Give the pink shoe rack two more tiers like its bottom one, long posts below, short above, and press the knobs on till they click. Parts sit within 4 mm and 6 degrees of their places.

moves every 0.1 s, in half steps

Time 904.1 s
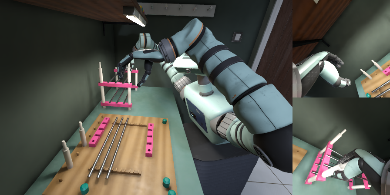C525 R476555467499600504412497548016t513525605i519554607m503553607e530538516 L490533348458591500591542502043t509489604i518433606m504433605e562541292

R504514500
R502510500
R502506500
hold
hold
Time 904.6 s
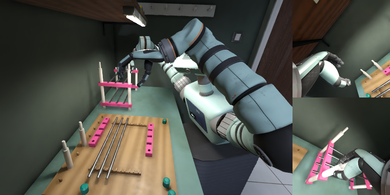C525 R476558467499600503412497548016t513525605i519554607m503553607e529539517 L490533348458591500591542502043t509489604i518433606m504433605e562541292

hold
hold
hold
R502498498
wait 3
Rt498493500i500503500m500503499
Rt498491501i499503500
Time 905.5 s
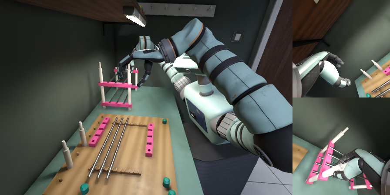C525 R476558467499600503412497548019t512523605i519556607m503554607e529539517 L490533348458591500591542502043t509489604i518433606m504433605e562541292

Rt499491501
R504496500t499491500i499503500m501503500
Rt499493500i500503500m500503500
Rt499494499m500503499
Rt499495499i500503499m500503499
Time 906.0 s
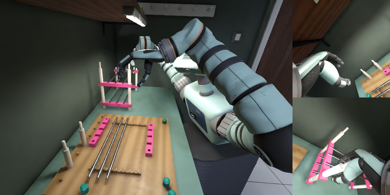C525 R476558467499600503412497548034t510512605i518560607m503558606e529539517 L490533348458591500591542502043t509489604i518433606m504433605e562541292

Rt499497499m500503499
Rt499499500i500503500m500504500
Ri500503500m500504500
Rt500501500i500503500m500504500
Rm500504500
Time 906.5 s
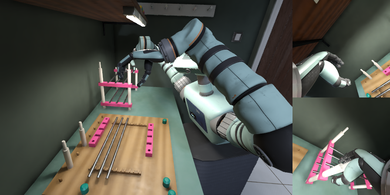C525 R476558467499600503412497548041t509510605i518564606m503564605e529539517 L490533348458591500591542502043t509489604i518433606m504433605e562541292

R502496496t503503500i500502499
R495494486m500501500
R486490471
R477484454
R468484440500498502500
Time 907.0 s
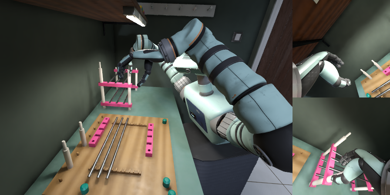C525 R471556459499600504412497548040t512513605i518565605m503566605e526535512 L490533348458591500591542502043t509489604i518433606m504433605e562541293

R462498423500492502500
R458514411500484500500
R457528409498478500500
R457536409498476502500
R458538411498474502500e440534441
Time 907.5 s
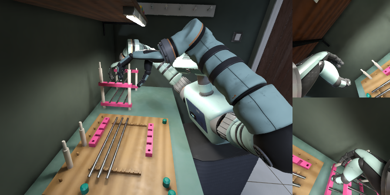C525 R459563434499600504405498532040t512513605i518565605m503566605e513535494 L490533348458591500591542502043t509489604i518433606m504433605e562541293

R458538411498470500500
R458538411496468500500
R457536409496468502500
R455532408498468502500
R457530409498470500500
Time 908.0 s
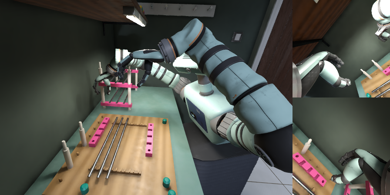C525 R448572411499600502400499506040t512513605i518565605m503566605e500545476 L490533348458591500591542502043t509489604i518433606m504433605e563540292

R457526407496470500500
R455524406498470502500
R455524408498472502500
R456524411498476502500
R464524423498480502500
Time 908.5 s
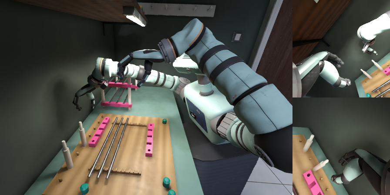C525 R435580384501600501402501480040t512513605i518565605m503566605e496555450 L490533348458591500591542502043t509489604i518433606m504433605e563540292

R472526440498486504500
R483524463498492504500
R491520483498494502500
R496512496
hold
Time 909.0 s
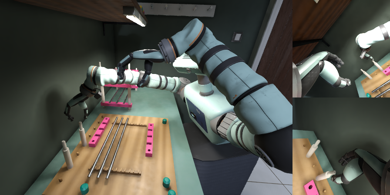C525 R430587374500600500404501472040t512513605i518565605m503566605e498560437 L490533348458591500591542502043t509489604i518433606m504433605e563540292

hold
hold
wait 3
R506496506
R505496508
hold
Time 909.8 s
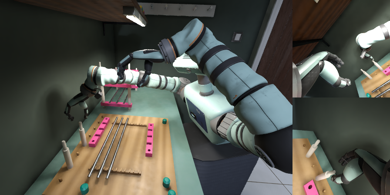C525 R430586374500600500404500472040t512513605i518565605m503566605e498560439 L490533348458591500591542502043t509489604i518433606m504433605e563540292

hold
hold
R504512504
R504530506
R503546508
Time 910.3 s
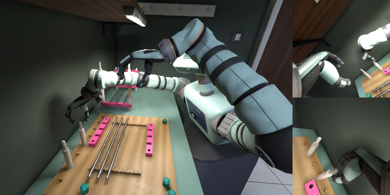C525 R430590375500600500404500472040t512513605i518565605m503566605e497562440 L490533347458591500591542502043t509489604i518433606m504433605e563540292

R501554508
R502554506
R504546504
R504534504
R504522504
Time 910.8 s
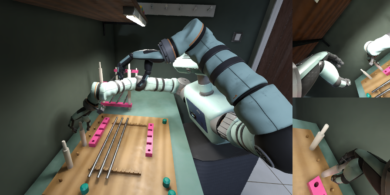C525 R430605375500600500404500472040t512513605i518565605m503566605e494569445 L490533348458591500591542502043t509489604i518433606m504433605e563540292

R504510502
hold
hold
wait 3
R502498500
hold
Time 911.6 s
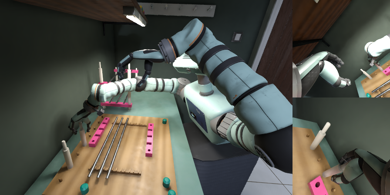C525 R430606375500600500404500472040t512513605i518565605m503566605e494570444 L490533348458591500591542502043t509489604i518433606m504433605e563540292

R504496500
hold
hold
Rt501507500i500497500m500496500
Ri501497501m500497501
Rt501507500
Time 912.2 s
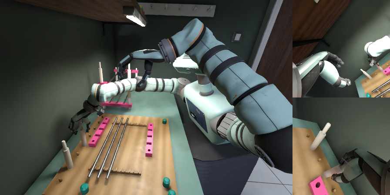C525 R430606375500600500404500472036t513515605i518564605m503564605e494570444 L490533348458591500591542502043t509489604i518433606m504433605e563540292

Rt501507500i501497501m500497501
Rt501507500
Rt501506500i500497501m500497501
Rm500497501
Ri499497501m500497501
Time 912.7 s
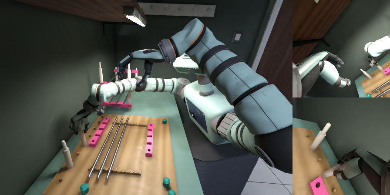C525 R430606375500600500404500472022t514525605i519560607m503560607e494570444 L490533348458591500591542502043t509489604i518433606m504433605e563540292

Ri499497500m500496500
Ri499496500m500495500
Ri500495499m500495499
Ri500495499m500495498
R504494504t499501499i500495499m500494498
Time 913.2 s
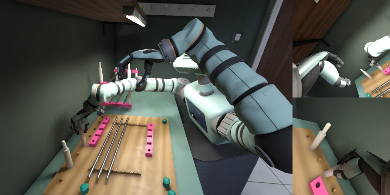C525 R430606375500600500404500472017t514525605i518555607m503555607e494570444 L490533348458591500591542502043t509489604i518433606m504433605e563540292

R504480504i500495499m500494498
R504464504
R512446507500500502500t499506499i500496499m500494498e504470498
R521428512500500504500t499509498i499496499
R535416519498500506500
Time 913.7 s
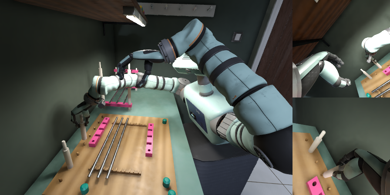C525 R432595376498600500404499472016t513523605i518552606m503551606e495564446 L490533347458591500591542502043t509489604i518433606m504433605e562541292

R548408530497502508500
R553410540497502510500t499504499
R553412546497502512500t499507499
R548418558497502512500
R539424569497502512500t498507499
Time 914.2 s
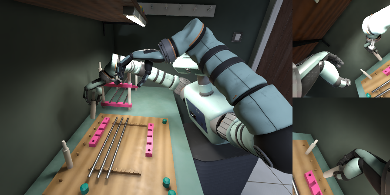C525 R445571387487599497404487474016t513523605i518551606m503551606e496551463 L490533348458591500591542502043t509489604i518433606m504433605e562541292

R526434584497502512500t499509498
R513446595499502512500t499511497
R504456603497504514500
R500464606497504514500
R498468606497502514500e530506588
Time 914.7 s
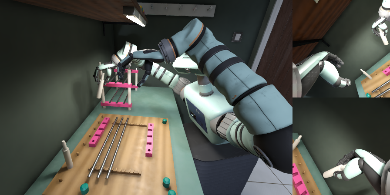C525 R447558412474596494406473477015t512524605i518552606m503552606e502548488 L490533348458591500591542502043t509489604i518433606m504433605e562541292

R500466604497502514500
R506464605497504514500
R510464603497504514500
R515460599499502514500
R517458598499502512500
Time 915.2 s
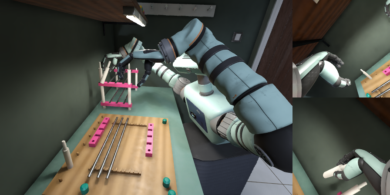C525 R448548441461592492411460480015t512524605i518552606m503552606e514550511 L490533348458591500591542502043t509489604i518433606m504433605e563540292

R521454598497502510500
R523454594497502510500
R522456586499502510500
R518458576499502508500
R516464559
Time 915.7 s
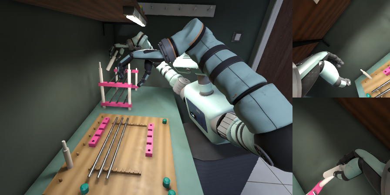C525 R453536466452587490415451483015t512524605i518552606m503552606e528552525 L490533348458591500591542502043t509489604i518433606m504433605e563540292

R513470541500502502500
R509482521500502502500
hold
hold
R502496498
hold
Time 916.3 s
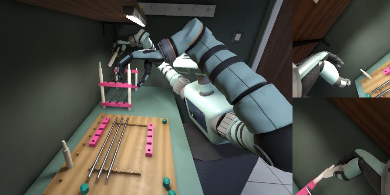C525 R454533472451587490415450483015t512524605i518552606m503552606e531553526 L490533348458591500591542502043t509489604i518433606m504433605e562540292

B499497500
B497489500
B493477501
B490465501
B487456500
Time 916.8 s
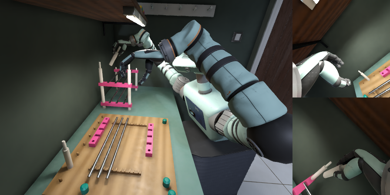C525 R455532480451587491415450483015t512524605i518552606m503552606e532553536 L491533356458591500591542502043t509489604i518433606m504433605e563540302

B485448500
B483443501
B483441501
B483441501
B484444501
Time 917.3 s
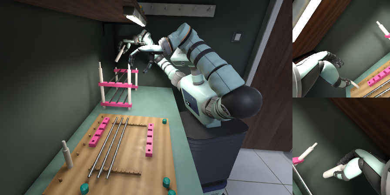C525 R458533513451587490415450483015t512524605i518552606m503552606e534552568 L494533390458591500591542502043t509489604i518433606m504433605e567540334

B485449501
B487457501
B490467500
B494478500
B497490500
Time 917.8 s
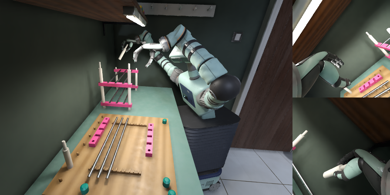C525 R459533535451587490415450483015t512524605i518552606m503552606e535552590 L496533412458591499591542502043t509489604i518433606m504433605e569541356

hold
hold
hold
hold
hold
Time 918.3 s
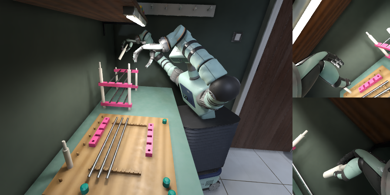C525 R459533535451587490415450483015t512524605i518552606m503552606e536552591 L496533412458591500591542502043t509489604i518433606m504433605e569540357

hold
hold
R491512509502498496500
R480528525503496490500
R471544536505494482500
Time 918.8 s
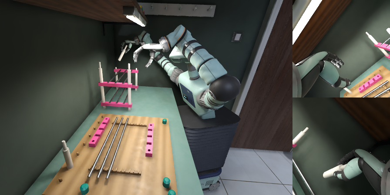C525 R458535537453588491414452481015t512524605i518552606m503552606e536553591 L496533412458591500591542502043t509489604i518433606m504433605e569540357

R467556542508492475500
R460558547508492471500
R456550551508490469500
R450532558510490469500
R445512564510490469500
